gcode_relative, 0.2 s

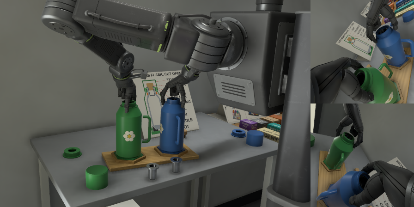R 413 -28 206, -1 0 -100, 93 38 -1, 64, tips 14 2 105, 20 78 105, 6 79 105, -8 34 53, -18 33 48. L 464 134 206, -1 2 -100, -68 74 2, 64, tips 12 -3 104, 20 -80 105, 5 -79 104, -8 -34 53, -18 -33 48. Base. Camera -402 738 501, 74 -62 -26, -63 -77 3

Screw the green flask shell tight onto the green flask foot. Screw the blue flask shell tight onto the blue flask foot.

T1 G91 G1 X0.4 Y0.0 Z0.0 A0.1 B-0.1 C-16.6 S49.5
T2 G91 G1 X0.3 Y-0.1 Z-0.2 A0.0 B-0.1 C-16.3 S48.2
